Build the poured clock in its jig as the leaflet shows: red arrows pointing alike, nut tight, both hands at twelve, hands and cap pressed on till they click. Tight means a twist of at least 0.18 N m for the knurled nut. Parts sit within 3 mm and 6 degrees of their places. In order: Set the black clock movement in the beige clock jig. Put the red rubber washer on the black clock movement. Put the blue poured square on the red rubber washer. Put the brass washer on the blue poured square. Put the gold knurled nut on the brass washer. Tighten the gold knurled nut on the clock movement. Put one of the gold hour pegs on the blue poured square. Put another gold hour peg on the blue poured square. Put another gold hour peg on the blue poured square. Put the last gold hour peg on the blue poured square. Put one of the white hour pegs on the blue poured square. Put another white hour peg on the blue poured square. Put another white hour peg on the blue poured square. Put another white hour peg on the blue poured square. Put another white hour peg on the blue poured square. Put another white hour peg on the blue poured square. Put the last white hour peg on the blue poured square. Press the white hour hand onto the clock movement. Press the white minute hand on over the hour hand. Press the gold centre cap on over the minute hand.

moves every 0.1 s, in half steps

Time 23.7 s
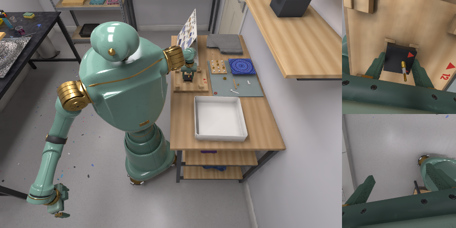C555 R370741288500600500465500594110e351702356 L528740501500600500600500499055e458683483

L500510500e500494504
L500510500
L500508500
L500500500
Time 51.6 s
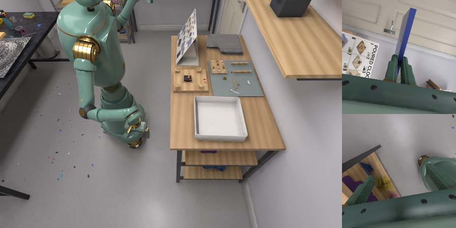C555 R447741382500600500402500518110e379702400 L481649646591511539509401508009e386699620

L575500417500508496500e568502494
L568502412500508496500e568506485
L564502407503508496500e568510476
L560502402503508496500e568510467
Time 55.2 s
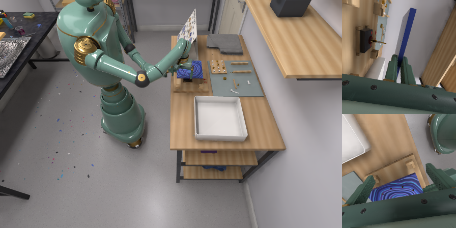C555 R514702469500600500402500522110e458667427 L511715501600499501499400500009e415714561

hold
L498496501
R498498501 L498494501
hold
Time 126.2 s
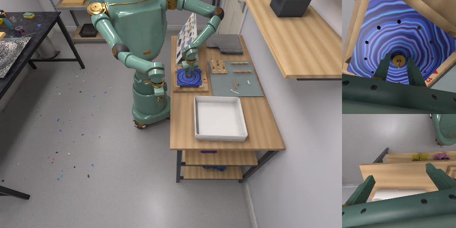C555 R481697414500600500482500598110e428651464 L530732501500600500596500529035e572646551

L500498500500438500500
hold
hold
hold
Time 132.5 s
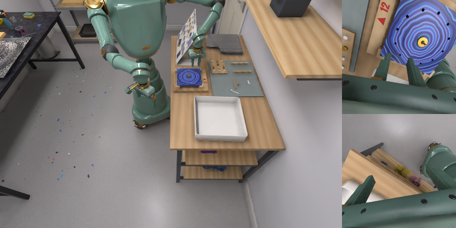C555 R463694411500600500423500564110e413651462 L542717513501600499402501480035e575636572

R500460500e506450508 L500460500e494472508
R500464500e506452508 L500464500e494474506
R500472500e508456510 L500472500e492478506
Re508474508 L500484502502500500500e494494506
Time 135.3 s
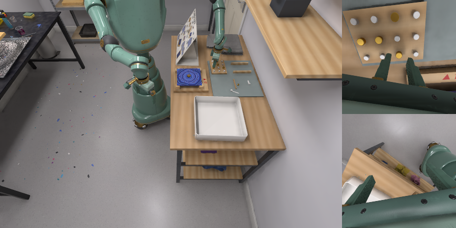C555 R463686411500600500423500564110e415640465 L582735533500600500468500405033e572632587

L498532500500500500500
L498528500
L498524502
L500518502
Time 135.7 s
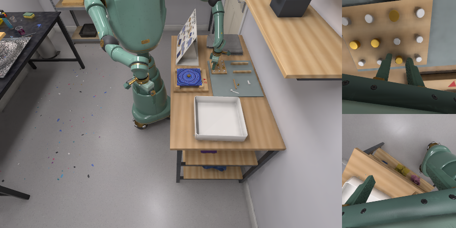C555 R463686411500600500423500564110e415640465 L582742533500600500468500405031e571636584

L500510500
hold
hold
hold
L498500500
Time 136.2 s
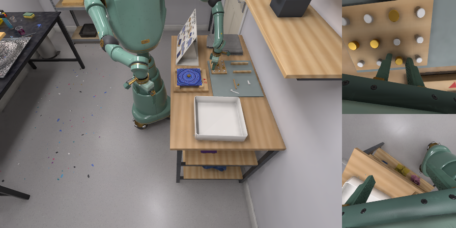C555 R463686411500600500423500564110e415640465 L582742533500600500468500405030e571636584

L500496500
hold
hold
hold
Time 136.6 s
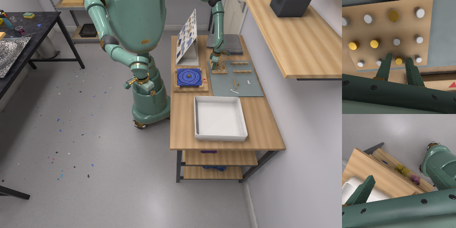C555 R463686411500600500423500564110e415640465 L582742533500600500468500405031e571636584

L498498500500500500477
hold
hold
hold
L500492502
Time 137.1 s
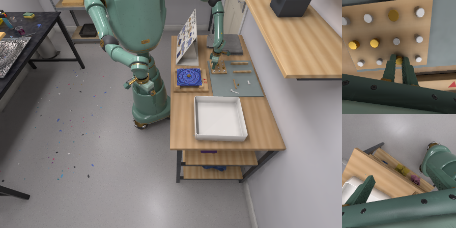C555 R463686411500600500423500564110e415640465 L582742533500600500468500405015e571636584

L500478500
L490468492500504500500
L473466479500510500500
L455468462500516500500
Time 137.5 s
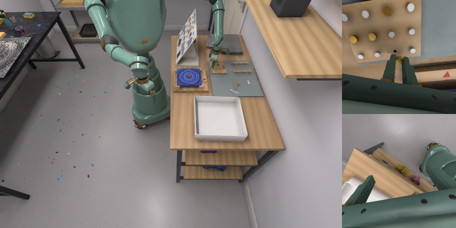C555 R463686411500600500423500564110e415640465 L578735530500600500464500407015e572633585

L442472444500524500500e503498470
L434472434500530500500e500504458
L433468428500534500500
L433468430500534500500
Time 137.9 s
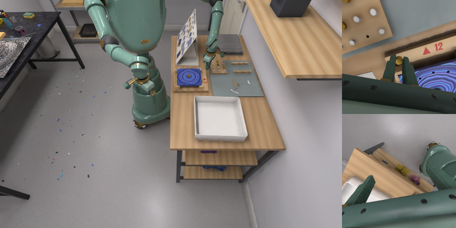C555 R463686411500600500423500564110e415640465 L565729516500600500444500417015e572634578

L436472436500532502500
L440478444500528502500
L446486454500524500500
L451496462500520500500
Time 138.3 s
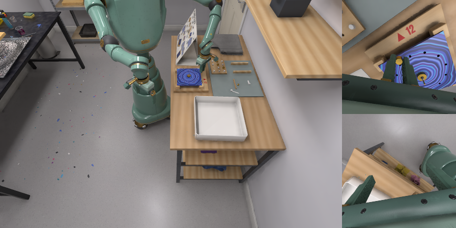C555 R463686411500600500423500564110e415640465 L552725505500600500429500430015e570637568

L461506471500514500500
L475514481498508500500
L488518492
L498516500
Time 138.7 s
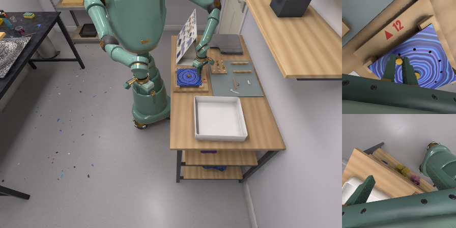C555 R463686411500600500423500564110e415640465 L548728501500600500425500434015e568640563

hold
hold
hold
L500500500
L500504500
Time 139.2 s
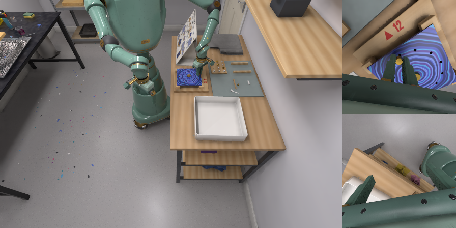C555 R463686411500600500423500564110e415640465 L548729501500600499425500434015e568640563

L500506500
L500508500
L500508500
L500510500
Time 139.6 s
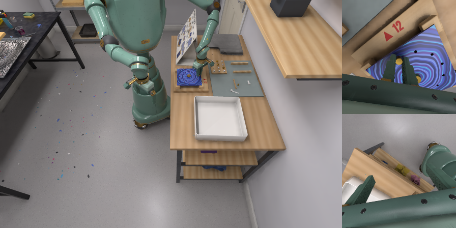C555 R463686411500600500423500564110e415640465 L548731501500600499425500434015e568641563

L500510500
L498512502
L498508502
hold
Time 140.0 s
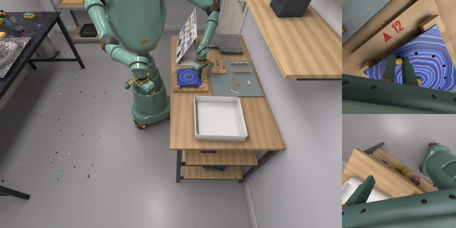C555 R463686411500600500423500564110e415640465 L548733501500600499425499434015e567643562

L500500502
hold
hold
L500500500502500500516
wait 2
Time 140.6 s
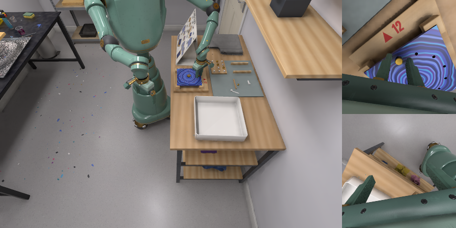C555 R463686411500600500423500564110e415640465 L548733501500600500425500434031e567643562

hold
L500490504
L504474506500498500500
L517464517500490500500
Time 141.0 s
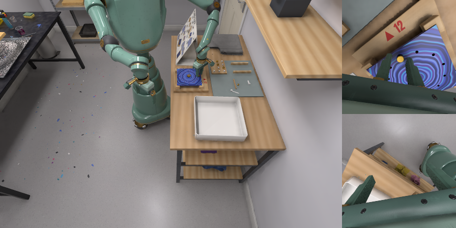C555 R463686411500600500423500564110e415640465 L549730502500600500426500433031e568641563

L537464539500480500500
L560470560500468500500
L577480575500458500500
L587490585500448500500
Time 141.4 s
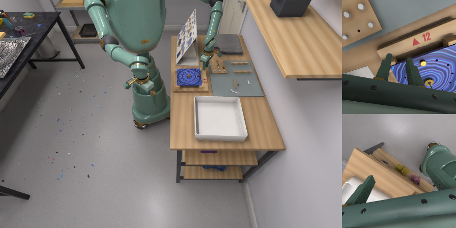C555 R463686411500600500423500564110e415640465 L563724515500600500446500416031e572634576

L587500585500446500500
L587508581502446500500
L581514577502450500500
L570516565500458500500
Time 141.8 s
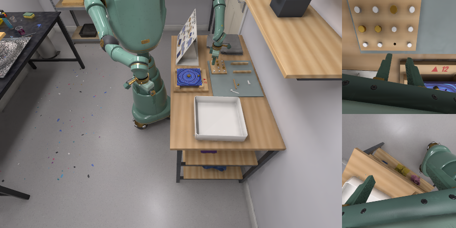C555 R463686411500600500423500564110e415640465 L580727532499600500481500402031e573628588

L562518558500466498500
L550518550500474498500
L539520541500480500500
L529522529502486500500
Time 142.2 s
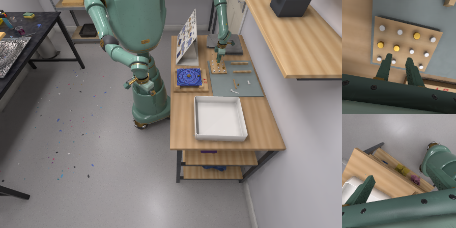C555 R463686411500600500423500564110e415640465 L590730541500600500498500400031e573627592

L515522515502492500500
L504518508500496498500
hold
hold
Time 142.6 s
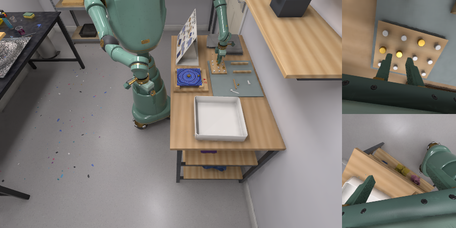C555 R463686411500600500423500564110e415640465 L592734543500600500503500400031e573629592

hold
hold
L502512500
L502524500
L500528500
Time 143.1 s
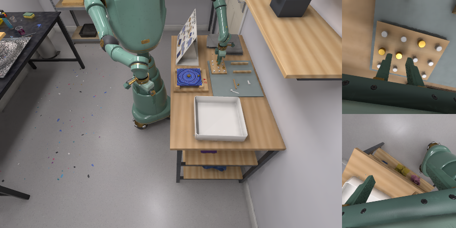C555 R463686411500600500423500564110e415640465 L592737543500600500502500400031e572630591

L500526502
L500520500500500500500
L500514502
hold
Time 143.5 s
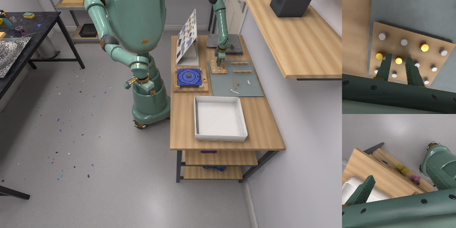C555 R463686411500600500423500564110e415640465 L592741543500600500503500400031e572633588

hold
L500500500
hold
L498500500500500500478
hold
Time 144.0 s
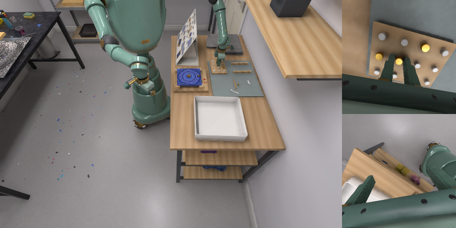C555 R463686411500600500423500564110e415640465 L592742543500600500503500400015e572634588

hold
hold
L500496500
L500484500
L498472496500502500500
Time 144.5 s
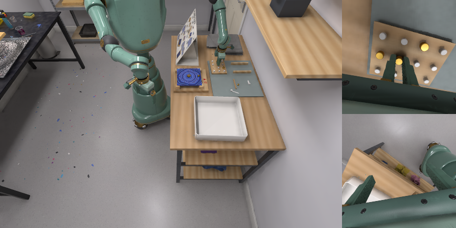C555 R463686411500600500423500564110e415640465 L592740543500600500502500400015e572633589

L485464483500508500500
L471460465500514500500e506480498
L456460446500520500500e505486486
L444462434500528502500
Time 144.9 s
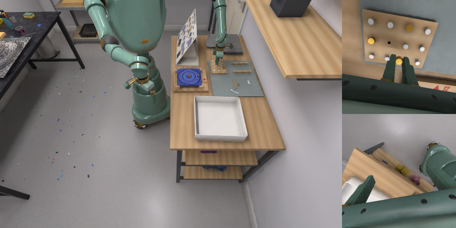C555 R463686411500600500423500564110e415640465 L585732534501600500490500400015e573629589

L431464422500536502500
L423464413500542500500
L419468411500546500500
L415472409500548500500
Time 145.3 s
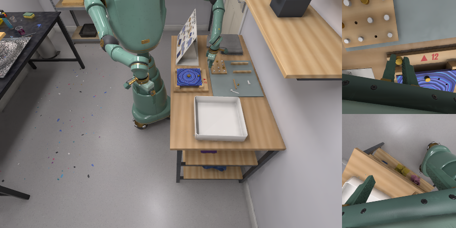C555 R463686411500600500423500564110e415640465 L569725516500600500460500408015e573632580

L411478411500548502500
L407484415500548502500e487518420
L411490421498544502500e481520421
L415496427498540500500
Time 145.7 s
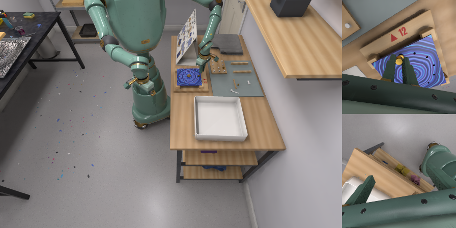C555 R463686411500600500423500564110e415640465 L550722498500600500432500427015e570636564

L422502437498534500500
L428506445500530500500
L440508454500522500500
L447512460498518500500
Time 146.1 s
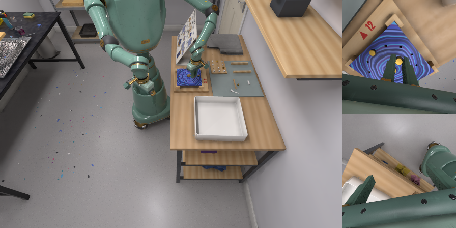C555 R463686411500600500423500564110e415640465 L536723487500600500418500442015e564641550

L457518470498514500500
L469522477500510500500
L484522489500506500500
L494518496
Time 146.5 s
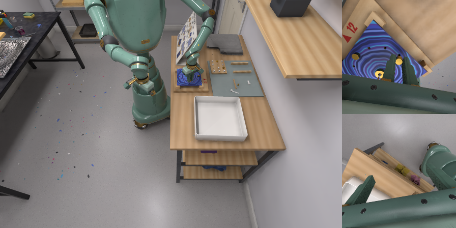C555 R463686410500600500423500564110e415640465 L530728483500600500415500448015e558645544

L498512502
hold
hold
L500498500
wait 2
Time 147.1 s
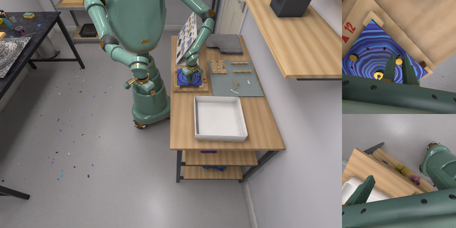C555 R463686411500600500423500564110e415640465 L530729483500600500415500448015e558646544

L500500500
L498502500
L498506502
L500508502
L500508502
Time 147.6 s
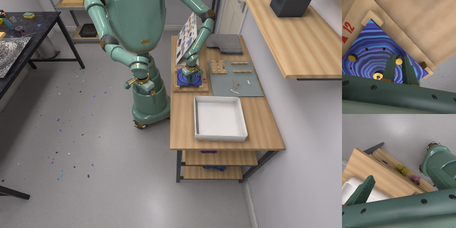C555 R463686411500600500423500564110e415640465 L530730483500600500415500448015e557646544

L500510500
L500510500
L498510500
L498512500
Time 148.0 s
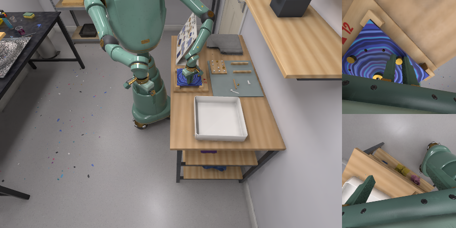C555 R463686411500600500423500564110e415640465 L530731483500600500415500448015e557647544

L500508500
hold
hold
L500498500500500500515
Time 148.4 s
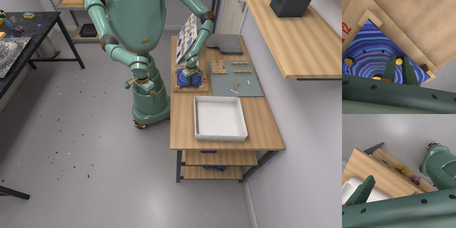C555 R463686411500600500423500564110e415640465 L530733483500600500415500448015e556648544

hold
hold
hold
L498496502
L502482506500498500500
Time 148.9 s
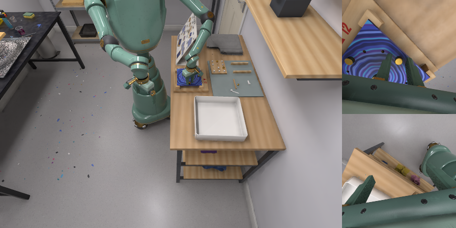C555 R463686411500600500423500564110e415640465 L530733483500600500415500448030e556648543

L511466514500496500500
L529460533500488500500
L550462556500480500500
L571470577500470500500
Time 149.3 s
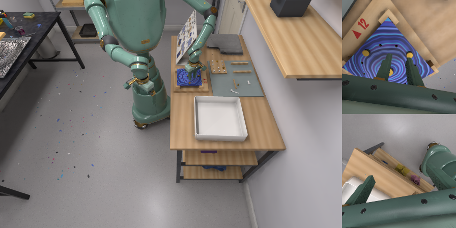C555 R463686410500600500423500564110e415640465 L534726488500600500418500443030e563643551

L583476591500462500500
L586484597500458500500
L586490597502456500500
L588498599502454500500
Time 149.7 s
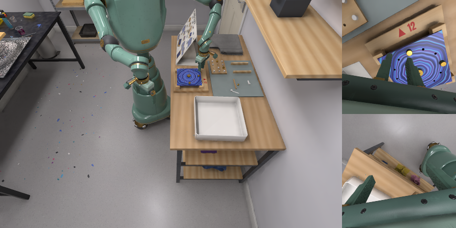C555 R463686411500600500423500564110e415640465 L552722507500600499437500422030e572635572

L588504599502452500500
L588508597500452500500
L588512597500454500500
L581518593500458500500
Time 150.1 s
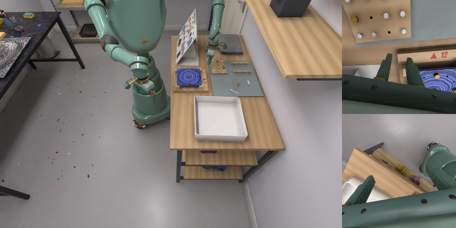C555 R463686411500600500423500564110e415640465 L573724530500600499472499404030e573627590

L573520587502464500500
L565522576502470500500
L554522564500476500500
L544522552500482500500
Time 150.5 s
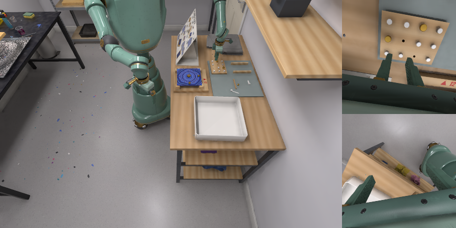C555 R463686411500600500423500564110e415640465 L587728546499600500495500400030e573623597

L533522541500486498500
L521524527500492498500
L511522514500496500500
L504514506
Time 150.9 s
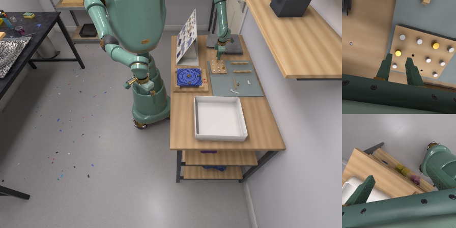C555 R463686411500600500423500564110e415640465 L592734553500600500502500400030e572624597

hold
hold
L498498500
L498500500
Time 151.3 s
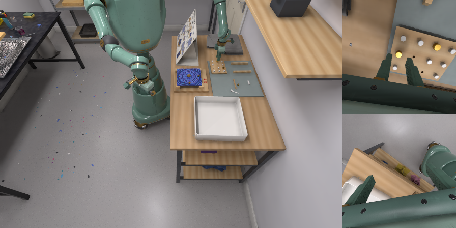C555 R463686411500600500423500564110e415640465 L592734553500600500502500400030e572625597

L500510500
L500522502
L500528502
L500526502
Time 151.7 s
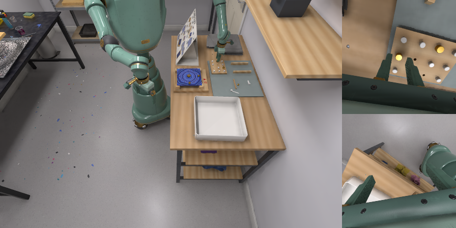C555 R463686411500600500423500564110e415640465 L593738553500600500502500400030e572627595

L498520500
L498514500e502506488
L500508500
hold
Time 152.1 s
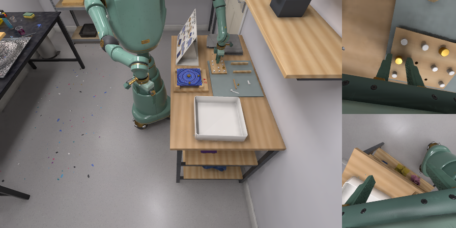C555 R463686411500600500423500564110e415640465 L592742553500600500502500400030e572629593

hold
hold
L500498502500500500478
hold
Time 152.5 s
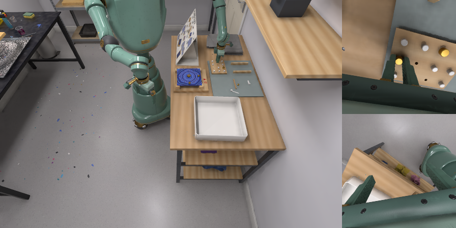C555 R463686411500600500423500564110e415640465 L593742553500600500502500400015e572629593

hold
hold
L498492500
L498478500
L492466492500504500500
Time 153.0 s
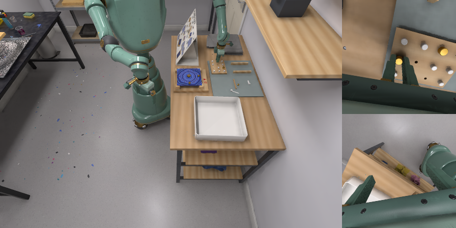C555 R463686411500600500423500564110e415640465 L593740553500600500502500400015e572628594

L477458481500512500500
L463456465500522500500
L446456450500528500500
L430460439500536500500
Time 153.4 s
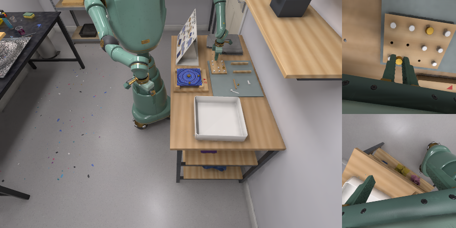C555 R463686411500600500423500564110e415640465 L587732548500600500491500400015e573624596

L417462429500546502500
L409466425500552502500
L403470423500556500500
L403476423500556500500
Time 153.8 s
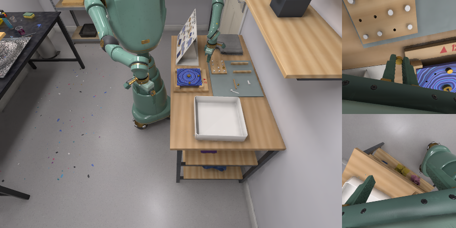C555 R463686411500600500423500564110e415640465 L566723531500600500453500412015e573627590

L401480426500558502500e500528434
L399484430500556502500
L397488432500554500500
L396494436500552500500
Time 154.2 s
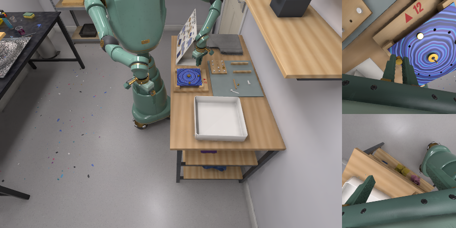C555 R463686411500600500423500564110e415640465 L548720517500600500424500435015e572634575

L400498446498546502500
L406504453498540502500
L415508463500534500500
L423512471500528500500
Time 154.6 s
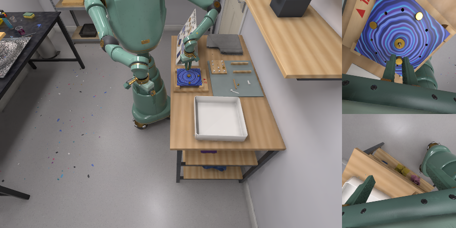C555 R463686411500600500423500564110e415640465 L525721505500600500406500465015e567641559

L433516478498522500500
L445520484498518502500
L460524491500512502500
L474526497500508500500
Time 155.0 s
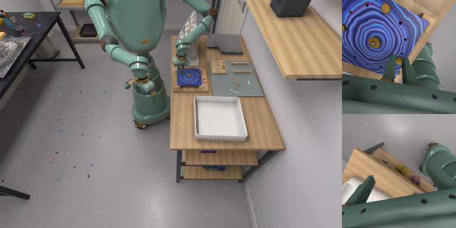C555 R463686411500600500423500564110e415640465 L513725501500600500402500478015e561646551

L490524500
L498516500
hold
hold
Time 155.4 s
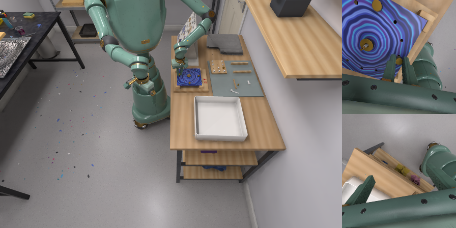C555 R463686411500600500423500564110e415640465 L512729501500600500402500480015e559649550

hold
L500502502
L500506504
L500508504
L498508502
